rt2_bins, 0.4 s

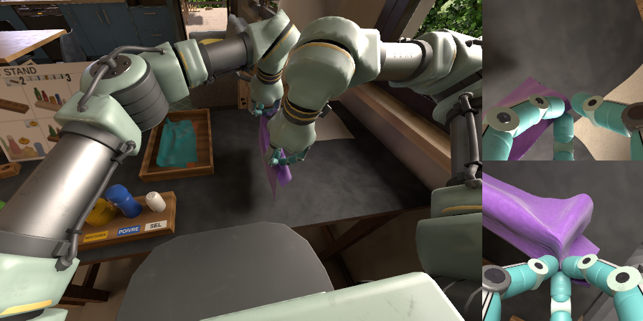R 370 -154 159, 18 3 -98, -98 8 -17, 4, tips 0 -13 147, 8 3 146, -7 2 146. L 581 -169 161, 40 -8 -91, 91 -6 40, 7, tips 0 18 147, 8 -3 146, -9 -4 146. Base. Head -10 48. Camera 103 -16 478, 65 -11 -75, -17 -98 0

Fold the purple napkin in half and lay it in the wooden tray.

0 145 143 135 131 121 130 255 128 128 128 128 128 128 128 128 128 145 146 135 125 122 130 255 128 128 128 128 128 128 128 128 128 128 128 128 128 128
